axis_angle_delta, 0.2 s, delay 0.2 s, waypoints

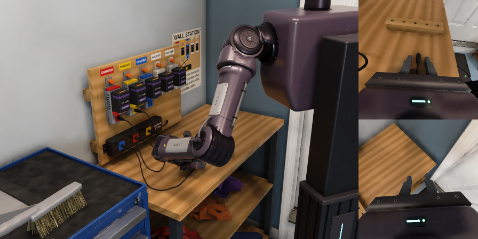R 488 -198 219, 64 -1 -76, 0 -100 1, 34. L 319 280 15, 52 -63 -57, -77 -64 0, 34. Base. Camera -868 721 719, 89 -27 -37, -30 -95 -3

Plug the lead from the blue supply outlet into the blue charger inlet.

right position: 0.1 0.0 0.1; rotation: 0.78 0.49 0.40 0.6
left position: 0.0 0.0 0.0; rotation: -0.32 0.94 -0.11 0.4; gripper: 0.0
base: 0.1 0.0 0.0
